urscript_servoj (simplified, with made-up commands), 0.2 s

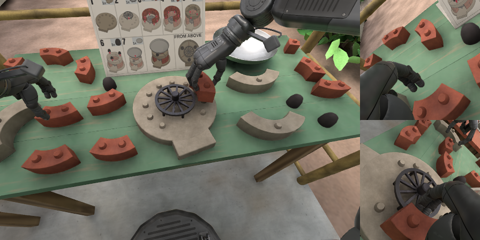R joints -52 136 55 90 146 -60 -71, 508 -177 897, 0 0 -100, -8 100 0, 42, tips 15 18 124, 23 76 125, 6 74 125, -10 43 56, -22 42 50. L joints 106 66 -91 119 62 -74 63, 513 275 883, 0 0 -100, -100 -8 0, 64, tips 15 -7 124, 24 -86 126, 7 -87 125, -10 -41 66, -22 -39 59. Torso joints 178. Base. Head -11 46. Camera 155 -16 1247, 55 -14 -82, -20 -98 3
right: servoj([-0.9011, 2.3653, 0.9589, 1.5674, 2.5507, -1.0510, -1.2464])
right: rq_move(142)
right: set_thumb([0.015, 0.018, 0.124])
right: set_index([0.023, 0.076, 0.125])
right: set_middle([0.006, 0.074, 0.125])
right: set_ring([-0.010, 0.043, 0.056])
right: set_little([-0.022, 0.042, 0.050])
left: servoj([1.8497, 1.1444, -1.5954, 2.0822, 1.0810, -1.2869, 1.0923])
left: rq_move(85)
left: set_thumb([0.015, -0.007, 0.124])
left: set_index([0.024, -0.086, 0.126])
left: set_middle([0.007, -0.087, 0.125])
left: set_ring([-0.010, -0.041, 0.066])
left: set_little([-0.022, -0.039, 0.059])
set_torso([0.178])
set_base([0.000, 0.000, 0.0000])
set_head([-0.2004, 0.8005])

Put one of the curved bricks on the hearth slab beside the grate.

right: servoj([-0.9031, 2.3626, 0.9566, 1.5740, 2.5458, -1.0424, -1.2476])
right: rq_move(182)
right: set_thumb([0.018, 0.050, 0.115])
right: set_index([0.022, 0.059, 0.122])
right: set_middle([0.005, 0.058, 0.120])
right: set_little([-0.021, 0.041, 0.051])
left: rq_move(84)
left: set_thumb([0.015, -0.008, 0.124])
left: set_little([-0.021, -0.039, 0.059])
set_base([0.000, 0.000, -0.0002])
set_head([-0.2020, 0.8001])
